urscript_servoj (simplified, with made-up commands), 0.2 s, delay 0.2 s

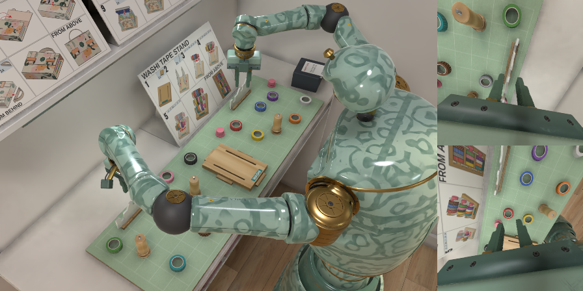R joints 122 40 -107 92 -107 105 -103, 545 -223 197, 0 0 -100, -87 -49 0, 26. L joints 110 39 -106 69 -111 100 -93, 614 306 120, -1 0 -100, 100 0 -1, 26. Torso joints 254. Base. Camera 36 753 1048, 36 -58 -73, -85 -53 0
right: servoj([2.1288, 0.7019, -1.8597, 1.6011, -1.8708, 1.8280, -1.8055])
right: rq_move(194)
left: servoj([1.9144, 0.6763, -1.8504, 1.1960, -1.9316, 1.7478, -1.6211])
left: rq_move(195)
set_torso([0.254])
set_base([0.000, 0.000, 0.0000])

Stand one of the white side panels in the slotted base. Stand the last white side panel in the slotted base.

right: servoj([2.0377, 0.7454, -1.8905, 1.4098, -1.9027, 1.7736, -1.7041])
left: servoj([1.9151, 0.6791, -1.8493, 1.2010, -1.9336, 1.7449, -1.6171])
